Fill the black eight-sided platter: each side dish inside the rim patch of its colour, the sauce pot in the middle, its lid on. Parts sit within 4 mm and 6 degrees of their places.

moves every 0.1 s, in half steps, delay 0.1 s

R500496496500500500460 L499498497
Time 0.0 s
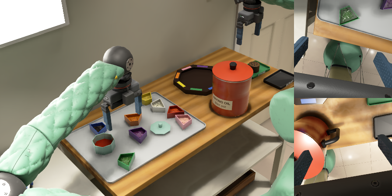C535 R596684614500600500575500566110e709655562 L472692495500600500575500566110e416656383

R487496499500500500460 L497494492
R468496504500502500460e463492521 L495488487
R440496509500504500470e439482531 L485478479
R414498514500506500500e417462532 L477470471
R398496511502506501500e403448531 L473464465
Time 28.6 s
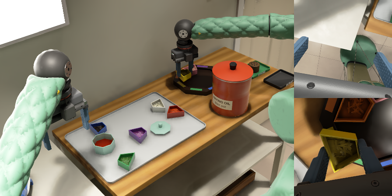C535 R532730625501600500591500542048e652662585 L438670451500600500575500566110e419665336

R517500507500484500500e495504502
hold
hold
hold
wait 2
R500506500
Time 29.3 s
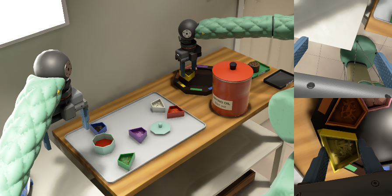C535 R535730626501600500586500551048e655663585 L438670451500600500575500566110e419665336

R500514500502500501500
R502520501
R504518502
R504520502
R502520501
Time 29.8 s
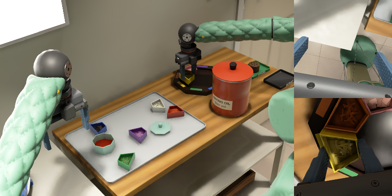C535 R535735627500600500586500551048e655665585 L438670451500600500575500566110e419664336

R503516499
R503510499
R503506499
hold
R501500498
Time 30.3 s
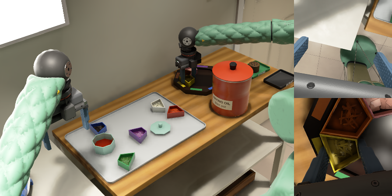C535 R536740627500600500586500551048e655667586 L438670451500600500575500566110e419664336

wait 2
R503498499500500500510
R503498499500500500505
hold
R502498501
R503492499
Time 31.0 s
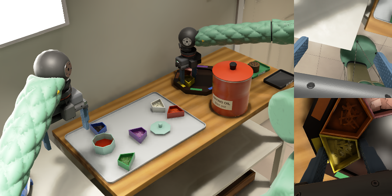C535 R536740627500600500586500551053e655667586 L438670451500600500575500566110e419665336

R503482499
R503470499
R501460498e488484497
R496462490
R486474472500498500500
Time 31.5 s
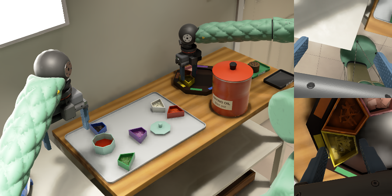C535 R536735627500600500586500551053e655665585 L438670451500600500575500566110e419665336

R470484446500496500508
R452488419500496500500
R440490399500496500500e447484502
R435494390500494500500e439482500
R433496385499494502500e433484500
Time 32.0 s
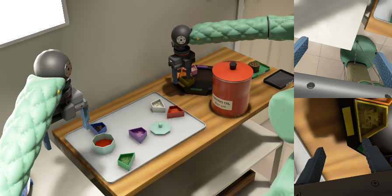C535 R526731611500600500585500553061e649661585 L438670451500600500575500566110e419664336

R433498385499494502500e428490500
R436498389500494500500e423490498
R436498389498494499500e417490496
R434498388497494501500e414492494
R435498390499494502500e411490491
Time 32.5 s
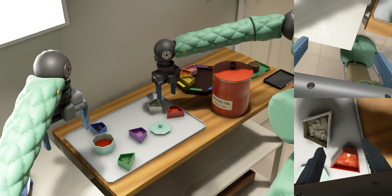C535 R507730580500600501581499558061e632655584 L438670450500600500575500566110e419665336

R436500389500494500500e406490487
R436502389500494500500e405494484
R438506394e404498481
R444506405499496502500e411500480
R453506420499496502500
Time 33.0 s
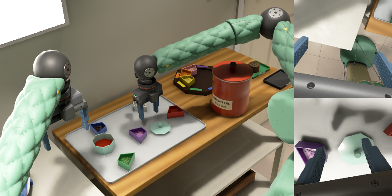C535 R489731550500600501578499562061e610651580 L437670450500600500575500566110e419664336

R469504444499496502500
R485502468
R496498488
hold
hold
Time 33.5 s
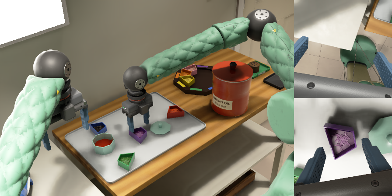C535 R481733537500600501577500564061e599651577 L438670450500600500575500566110e419664337

hold
R503508499
R503520499
R502528501499500497500
R502526501
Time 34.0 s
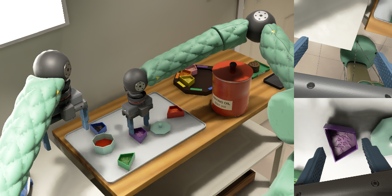C535 R481736537500600500577500564061e598652577 L437670450500600500575500566110e419664336

R503522499
R503516499
R503510499
R502506501e488504497
Re490504498
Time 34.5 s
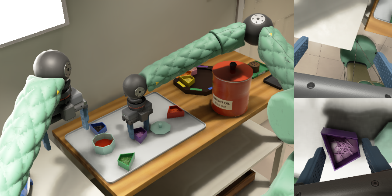C535 R481742537501600500577499564061e596656578 L438670450500600500575500566110e419664336

hold
R504498500499500502481
R504498500
hold
hold
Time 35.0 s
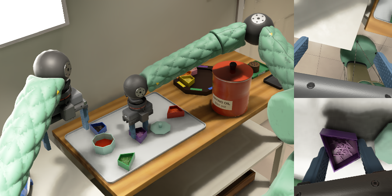C535 R481742537500600500577500564048e597655578 L438670450500600500575500566110e419664336

hold
R503496499500500500493
R503496499500500500504
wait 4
R502488501
R503476499
R503464499
R506456502500502500500
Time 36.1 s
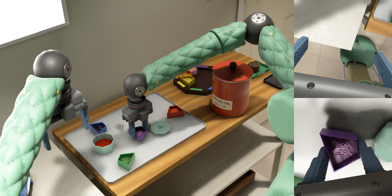C535 R481740537500600500577500564048e597654578 L437670450500600500575500566110e419664336

R514452519500512500500
R527450539500524500500e528480501
R546456567500542500500e551482508
R561464593500558500500e571486512
R571480606500568500500
